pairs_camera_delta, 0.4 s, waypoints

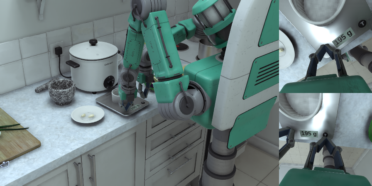R 21 14 1649, -2 88 48, 78 -29 56, 0. L -63 72 1597, -11 73 67, 94 -14 31, 0. Base. Camera 860, 2 -88 -48

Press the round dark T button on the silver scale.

R: position x=-1 y=-7 z=-3 rotation rx=+0.0 ry=+0.1 rz=-0.1 | L: position x=+0 y=+4 z=+3 rotation rx=+0.0 ry=+0.1 rz=-0.1 grip=+1 | base forward=+0 left=+0 turn_left=+0.0
